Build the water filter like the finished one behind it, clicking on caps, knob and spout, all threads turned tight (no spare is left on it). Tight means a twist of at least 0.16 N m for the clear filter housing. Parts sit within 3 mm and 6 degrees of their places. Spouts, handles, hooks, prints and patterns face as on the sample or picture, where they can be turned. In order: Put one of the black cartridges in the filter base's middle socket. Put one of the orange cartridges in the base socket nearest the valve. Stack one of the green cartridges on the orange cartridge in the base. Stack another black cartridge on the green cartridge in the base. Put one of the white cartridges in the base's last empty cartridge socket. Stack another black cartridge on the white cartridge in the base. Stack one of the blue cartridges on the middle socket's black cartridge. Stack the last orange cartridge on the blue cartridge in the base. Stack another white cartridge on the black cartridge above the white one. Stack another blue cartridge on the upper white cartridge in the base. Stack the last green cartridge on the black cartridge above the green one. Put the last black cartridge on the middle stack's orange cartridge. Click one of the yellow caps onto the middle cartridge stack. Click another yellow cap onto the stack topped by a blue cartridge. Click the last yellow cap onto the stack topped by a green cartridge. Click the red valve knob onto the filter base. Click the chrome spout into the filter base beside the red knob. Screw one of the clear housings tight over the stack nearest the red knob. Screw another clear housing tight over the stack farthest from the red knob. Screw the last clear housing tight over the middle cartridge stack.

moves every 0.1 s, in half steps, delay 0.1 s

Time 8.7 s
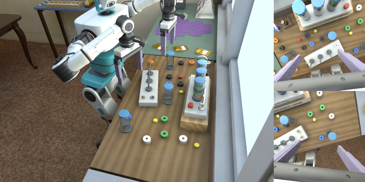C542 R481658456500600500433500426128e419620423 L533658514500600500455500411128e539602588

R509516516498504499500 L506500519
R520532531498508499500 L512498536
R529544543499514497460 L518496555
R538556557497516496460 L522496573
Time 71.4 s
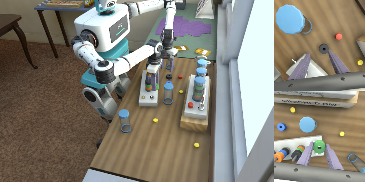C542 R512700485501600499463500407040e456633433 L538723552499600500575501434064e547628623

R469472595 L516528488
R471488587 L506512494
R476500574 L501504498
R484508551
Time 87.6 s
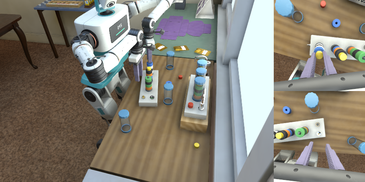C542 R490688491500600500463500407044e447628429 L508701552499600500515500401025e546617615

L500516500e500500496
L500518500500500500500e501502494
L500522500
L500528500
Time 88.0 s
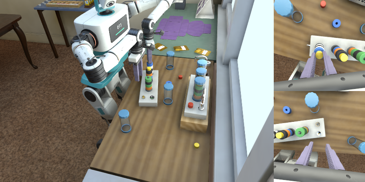C542 R489688491500600500463500407044e447628429 L508702552500600500515500401025e546617614

hold
hold
hold
L500510500
L500498500
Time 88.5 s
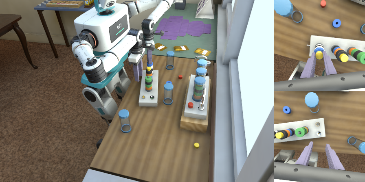C542 R489688491500600500463500407044e447628429 L508703552500600500515500401025e547617614

L498496499
hold
hold
hold
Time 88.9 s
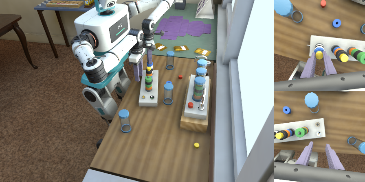C542 R490688491500600500463500407044e447628429 L508703552500600500515500401024e547618614

L500496500500500500520
hold
hold
hold
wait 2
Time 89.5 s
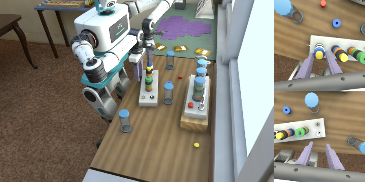C542 R490688491500600500463500407044e447628429 L508702552500600500515500401044e547617614

hold
hold
R503504490 L498490499
R508508477499502497500 L503482499
R517516457497504494500 L524484497
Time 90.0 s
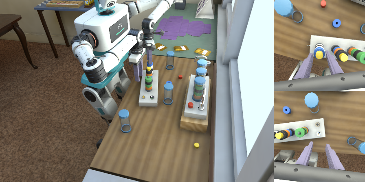C542 R490689490500600500463500407044e447628428 L508702552500600500515500401044e546617614

R524524438496506491506 L550494495500500500508
R530530419496508491500 L571516495
R535532405495508488500 L583540493
R541534404493508487500 L589552491e503528515
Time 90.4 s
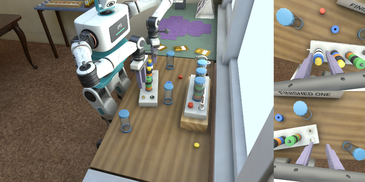C542 R495693477506600498459500409048e438631425 L517701551500600500515500401044e546618619

R544536406491510486500 L591554492e502524508
R549536408491510486500e476510494 L589554491
R556536412491510486500 L588554493
R565536417491510486500 L589554491
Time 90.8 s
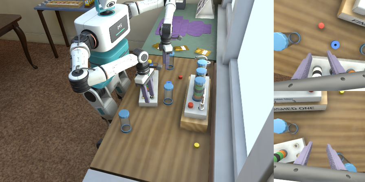C542 R505701456515599492453500412050e430635423 L537713549499600501515501401052e547625621

R570536422493508487500 L584554491
R576536427493508487500 L575550492
R578536431491510486500 L560542494
R580534432490510485500 L539530496
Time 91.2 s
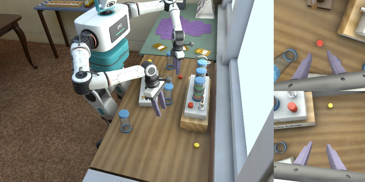C542 R520709438523596486447500415050e433639424 L555724548499600501515501401052e548632618

R580534432491510486500 L520520497
R582534433491510486500 L510510499
R582536433491510488500
R582536433491508488500
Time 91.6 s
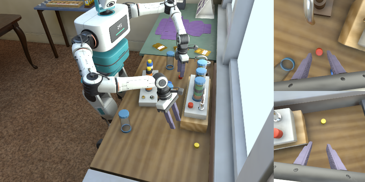C542 R537717423530593478441500419050e443643427 L561729547500600500515500401052e548635616

R580534436489508487500
R572532443491508488500
R559530454492508489500
R541524470
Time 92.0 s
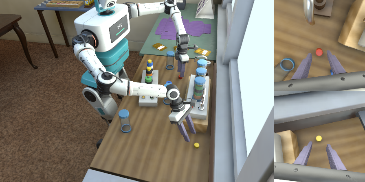C542 R553725409535589470436499423050e456649434 L561729547500600500515500401052e548635616

R524516486497502494500
R514506496
hold
hold
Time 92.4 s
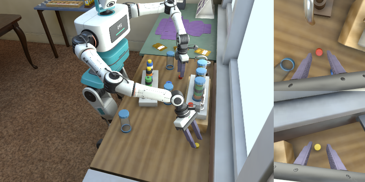C542 R559729404538587467434500425050e462652439 L561729547500600500515500401052e548635616

hold
hold
hold
R501508503
R503518506
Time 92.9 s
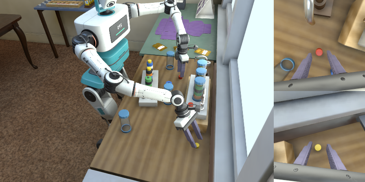C542 R559729404538586467434500425050e462652439 L561729547500600500515500401052e548635616

R504528505
R502532501500500500460
R500524500500500500460
R500512500500500500460
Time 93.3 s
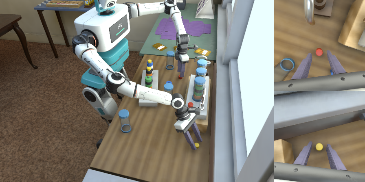C542 R560735405538587467434500425050e463655441 L561729547500600500515500401052e548635616

R502502501500500500460
hold
hold
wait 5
R500488500
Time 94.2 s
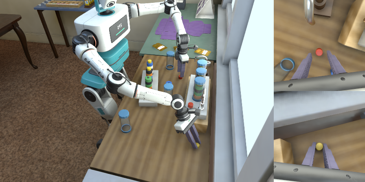C542 R560736405538587467434500425025e464656442 L561729547500600500515500401052e548635616

R497474501
R491452509500502500500
R480438521500506500500
R459434542500508500500
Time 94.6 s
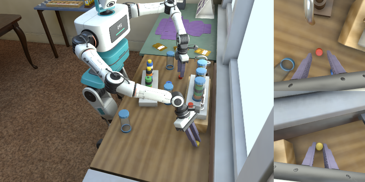C542 R559730406538586467434500425025e461653439 L561729547500600500515500401052e548635616

R440444561502508501500
R428460570501508503500
R425470576501508503500e451476473
R428474579502510501500e459480480
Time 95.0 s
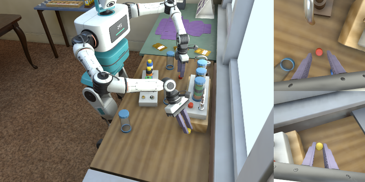C542 R547718417536586464429500429025e450645430 L561729547500600500515500401052e548635616

R428476584502510501500e473486488
R435478587501508503500
R442478591501508503500
R450476596501510503500
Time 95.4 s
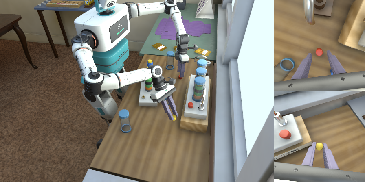C542 R532712435534586462425500434025e443642427 L561729547500600500515500401052e548635616

R457476602501510503500
R463476603501508503500
R465476604502508501500
R466476605502510501500
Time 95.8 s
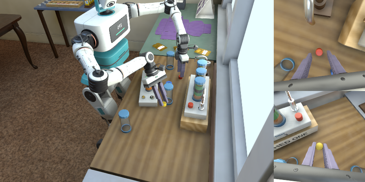C542 R522706457531586460421500439025e449641429 L561729547500600500515500401052e548634616

R466476605501508503500e577480546
R466474605499508502500e582454554
R466474605500508500500e579434563
R465476604502508501500e576424575
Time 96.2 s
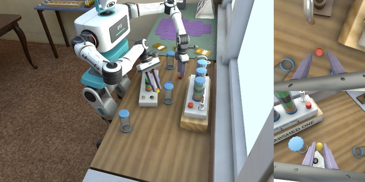C542 R514701479528586458417500444025e465637439 L561729547500600500515500401052e548635616

R466478600502510501500e569422587
R469480590502508501500e555430587
R473486579501506503500e541442579
R481496556502506501500e526462557
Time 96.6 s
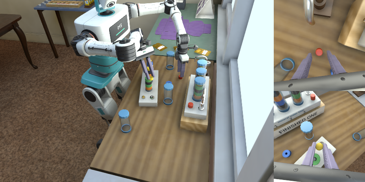C542 R507696501526586456414500450025e480621457 L561729547500600500515500401052e548635616

R489504533e513480534
R495504513e505490516
R500500504502500501500
hold
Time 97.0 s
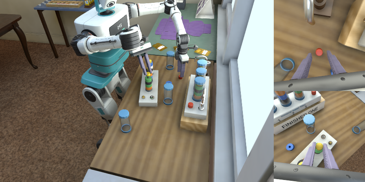C542 R504695509524586456412500452025e484615467 L561729547500600500515500401052e548635616

hold
R502506501
R502512501
R500520500
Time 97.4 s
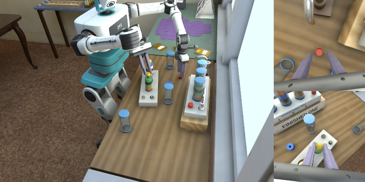C542 R504696509524587456412500452025e484615467 L561729547500600500515500401052e548635616

R500524500
R500522500
R501518503
R500516500
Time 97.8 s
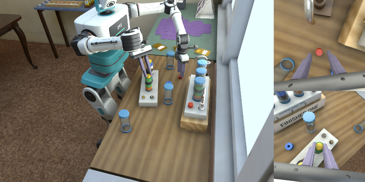C542 R504700509524587456412500452025e485618467 L561729547500600500515500401052e548635616

R500520500
R500524500
R500528500
R500528500
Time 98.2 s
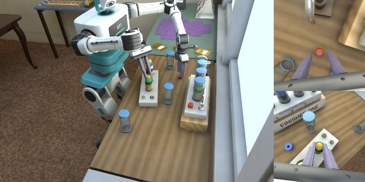C542 R504701509525586455412500452025e486618469 L561729547500600500515500401052e548634616

hold
hold
hold
R500512500
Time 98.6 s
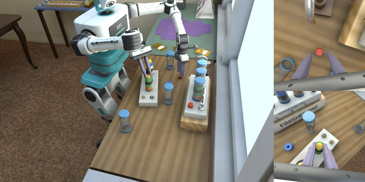C542 R504701509525585454412500452025e486618469 L561729547500600500515500401052e548635616

R500500500
R500496500
hold
hold
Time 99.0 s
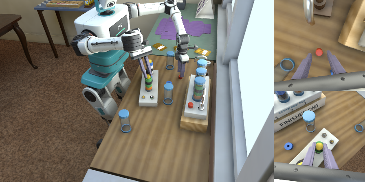C542 R504701509524587456412500452025e485618468 L561729547500600500515500401052e548635616

hold
R500496500500500500519 L500506500
L502512501
L502520501
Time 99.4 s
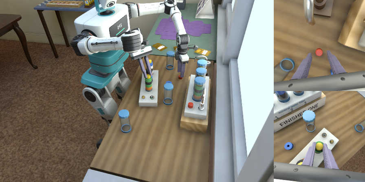C542 R504701509524587457412500452025e485618467 L561730547500600500515500401052e548635616

L502526501
L500528500
L500526500500500500460
L500518500500500500460
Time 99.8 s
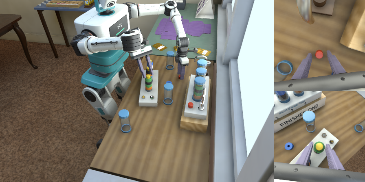C542 R504701509524587456412500452044e485618467 L561735547500600500515500401052e548637615

L500510500500500500460
hold
L500502500500500500460
L500500500500500500473
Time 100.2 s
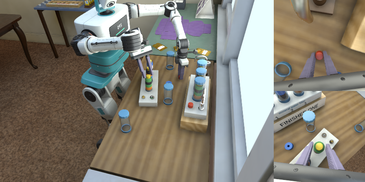C542 R504701509524587456412500452044e485618467 L561737547500600500515500401027e548639614

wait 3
R500490500 L500490500
R499478497 L498476499
R495470479504494502500 L487458491
R490470456509490505536 L473444479
